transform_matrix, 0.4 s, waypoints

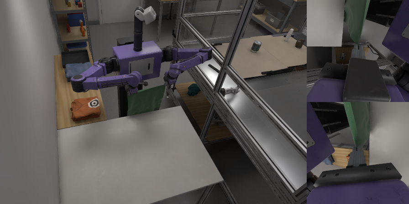R 270 -136 269, -38 1 -92, 92 -2 -38, 2. L 278 147 280, -39 0 -92, -92 2 39, 2. Base. Camera 1357 -528 1329, -63 34 -70, 41 91 7
right matrix: 0.022 0.923 -0.384 0.270 1.000 -0.020 0.009 -0.136 0.001 -0.384 -0.923 0.269; gripper: 0.002
left matrix: -0.023 -0.922 -0.387 0.278 -1.000 0.023 0.004 0.147 0.005 0.387 -0.922 0.280; gripper: 0.002
base: 0.000 0.000 0.000

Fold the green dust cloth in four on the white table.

right matrix: 0.092 0.952 -0.293 0.299 0.996 -0.091 0.020 -0.140 -0.008 -0.293 -0.956 0.269; gripper: 0.000
left matrix: -0.090 -0.953 -0.289 0.322 -0.996 0.087 0.024 0.143 0.003 0.290 -0.957 0.279; gripper: 0.000
